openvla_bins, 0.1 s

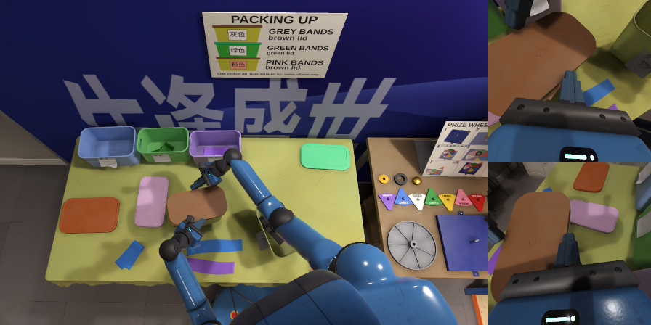R -211 103 1383, -74 55 39, -47 -83 29, 0. L -175 244 1327, 36 -26 89, 80 58 -15, 0. Base. Camera 2247, 0 -38 -93

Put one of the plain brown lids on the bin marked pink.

124 129 128 128 128 128 1 124 129 128 128 128 128 0 128 128 128
